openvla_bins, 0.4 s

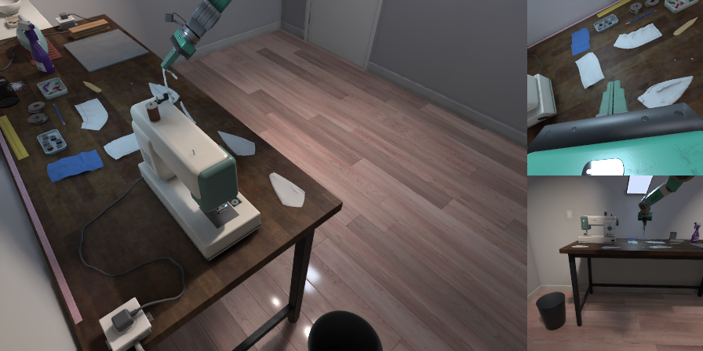R -345 -388 1196, -70 67 26, -39 -66 64, 0. Base. Camera 1686, 0 -70 -72

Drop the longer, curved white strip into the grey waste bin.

128 128 128 128 128 128 0 127 230 128
